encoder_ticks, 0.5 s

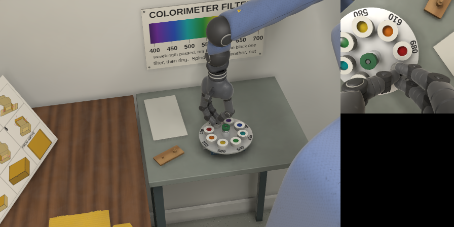R joints 109 24 -112 111 -71 11 145, 692 -43 80, 0 0 -100, 87 50 0, 0, tips 0 -7 175, 15 5 177, -15 5 177. Torso joints 653. Camera -438 681 1226, 69 -33 -64, -47 -88 -5
3291,2324,770,3310,1244,2174,3699,0,0,-7,175,15,5,177,-15,5,177,653

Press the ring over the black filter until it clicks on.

3299,2330,776,3315,1236,2183,3691,0,0,-2,173,15,2,176,-15,1,176,651
